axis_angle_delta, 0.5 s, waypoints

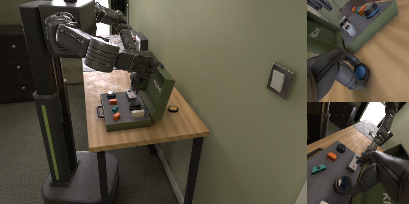R 361 -108 955, -14 -3 -99, -31 95 1, 67, tips 12 -1 104, 20 79 105, 5 79 105, -9 33 56, -18 32 50. L 319 179 815, 0 0 -100, -31 95 0, 42, tips 13 -11 104, 20 -65 105, 5 -66 105, -8 -33 49, -18 -34 44. Base. Camera 477 -1175 1485, -2 87 -49, 100 5 4

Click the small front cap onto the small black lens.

right position: 0.0 0.0 0.0; gripper: 6.7; thumb: 0.0 0.0 0.0; index: 0.0 0.0 0.0; middle: 0.0 0.1 0.0; ring: 0.0 0.0 0.0; little: 0.0 0.0 0.0
left position: -3.3 -6.2 6.7; rotation: 0.02 0.02 -1.00 14.9; gripper: 2.7; thumb: 0.0 -1.6 -0.3; index: -0.1 0.8 -0.1; middle: 0.0 0.8 -0.2; ring: -0.1 -0.2 -0.2; little: 0.0 -0.2 -0.2
base: 0.0 0.0 0.0
